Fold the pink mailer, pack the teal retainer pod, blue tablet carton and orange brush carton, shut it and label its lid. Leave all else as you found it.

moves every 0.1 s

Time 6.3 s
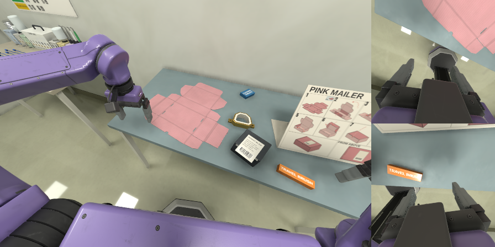C552 R637611275500600500599500488094e564514268 L451590324500600500599500488094e383538275

hold
R500497500 L500497500
R500490500e500491500 L500490500e500491500
R500480500e499482499 L500480500e500481500
R500472500e499474499 L500472500e500473500
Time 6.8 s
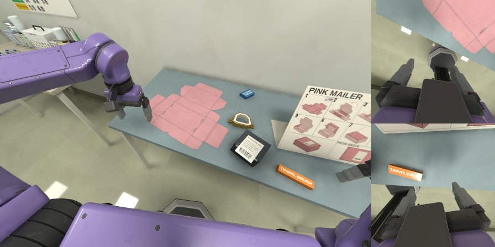C552 R637610275500600500599500488094e564514267 L451590324500600500599500488094e383538275

R500469500e499471499 L500469499e501471499
R500470500e499472499 L500470499e500471500
R500476500e502473501 L500476500e499474501
Re502481502 Le499482501
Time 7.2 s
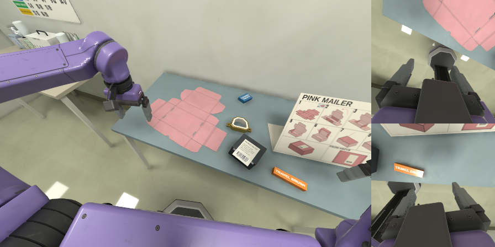C552 R637609275500600500599500488094e564514267 L451589324500600500599500488094e383538275

L500494500
R500499500 L500499500
R500499500
hold
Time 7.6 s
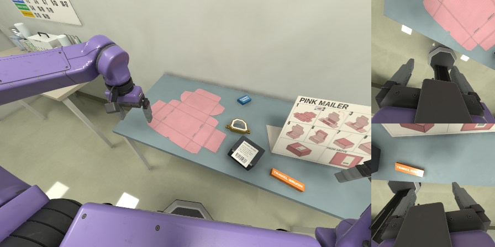C552 R637611275500600500599500488094e564514268 L451591324500600500599500488094e382538275

hold
hold
B500500502
B500500510
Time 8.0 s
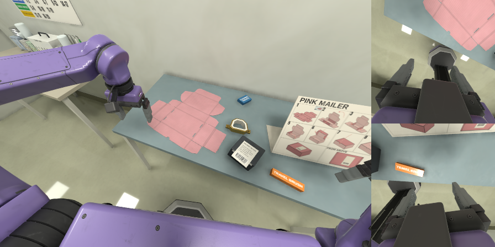C552 R637611275500600500599500488094e564514268 L451590324500600500599500488094e383538276

B500500521
B500500533
R499499501 L498500500 B500500544
B500500554
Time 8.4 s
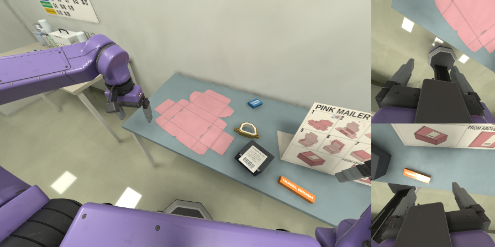C552 R637611275500600500599500488094e565514266 L451590324500600500599500488094e384538277

R499500501 B500500563
R499500501 L499500499 B500500570
B500500576
B500500581
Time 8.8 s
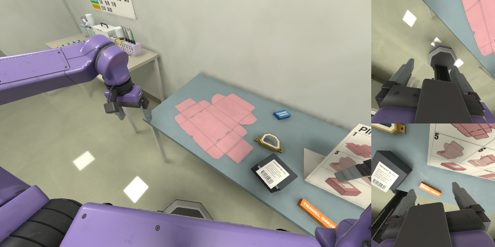C552 R637611276500600500599500488094e565514266 L450590324500600500599500488094e384538278

B500500584
B500500586
B500500586
R500500500 B500500584
